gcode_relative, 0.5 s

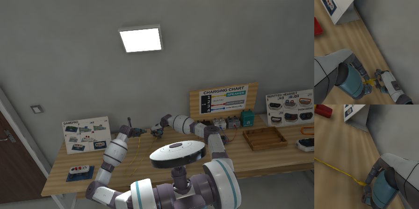R 943 -16 820, -1 0 -100, 66 75 -1, 0, tips 24 45 133, 27 68 136, 9 55 83. L 843 101 1003, 27 -84 -47, -51 -54 67, 2, tips 22 -43 153, 25 -74 155, 9 -56 79. Base. Camera -487 144 2186, 81 -11 -57, -22 -97 -12

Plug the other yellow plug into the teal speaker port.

T1 G91 G1 X-1.8 Y-2.8 Z105.1 A3.5 B-3.5 C-0.8 S0.0
T1 M100 (thumb) 0.9 1.1 -0.9
T1 M100 (index) 0.8 -1.0 -1.0
T1 M100 (middle) 0.0 1.0 -3.6
T2 G91 G1 X4.5 Y10.3 Z65.8 A5.8 B-2.2 C7.7 S0.0
